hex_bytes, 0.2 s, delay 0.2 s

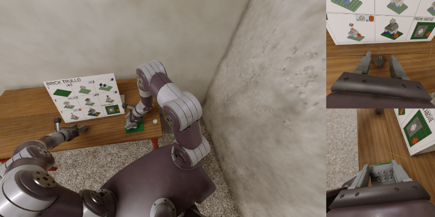R -233 714 371, -64 76 -10, -14 1 99, 62. L -543 725 340, 5 69 72, 100 -1 -7, 52. Base. Camera 787, 0 83 55, 100 0 0

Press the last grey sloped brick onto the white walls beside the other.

7FA8018087967F77A271580080080080080080071F800800800
